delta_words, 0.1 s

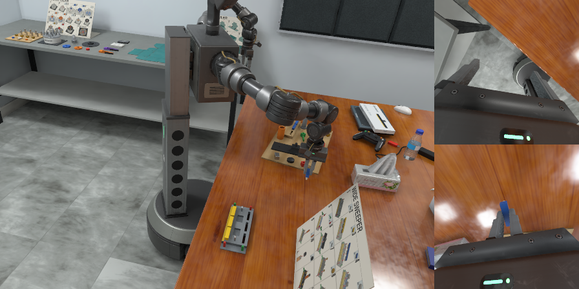R 451 877 1243, 0 100 0, -95 0 30, 13. L 240 783 2244, 0 100 0, 23 0 -97, 110. Base. Camera 975, 4 53 85, 100 -7 0

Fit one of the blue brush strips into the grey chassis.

R left 30 down 3 near 45 ccw 1 close 13 L right 0 B500500500
